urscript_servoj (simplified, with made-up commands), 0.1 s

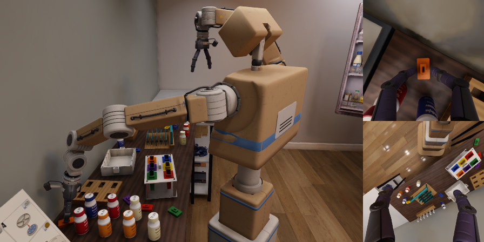R joints 159 -10 -146 68 -67 85 58, 380 -136 513, 2 0 -100, 0 100 0, 126, tips 0 -74 146, 0 74 147. L joints 82 49 -125 46 -49 7 -106, 431 631 38, 11 26 -96, 92 -40 0, 32, tips 0 25 146, 0 -24 147. Torso joints 609. Base. Camera -380 870 683, 63 -70 -35, -75 -67 -1
right: servoj([2.7740, -0.1699, -2.5449, 1.1818, -1.1709, 1.4790, 1.0132])
right: rq_move(0)
right: set_thumb([0.000, -0.074, 0.146])
right: set_index([0.000, 0.074, 0.147])
left: servoj([1.4320, 0.8582, -2.1822, 0.8009, -0.8605, 0.1183, -1.8519])
left: rq_move(190)
left: set_thumb([0.000, 0.025, 0.146])
left: set_index([0.000, -0.024, 0.147])
set_torso([0.609])
set_base([0.000, 0.000, 0.0000])

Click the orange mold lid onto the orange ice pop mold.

left: servoj([1.4116, 0.8586, -2.1801, 0.7929, -0.8336, 0.1195, -1.8569])
left: rq_move(206)
left: set_thumb([0.000, 0.023, 0.145])
left: set_index([0.000, -0.021, 0.146])
set_base([0.000, 0.000, 0.0004])
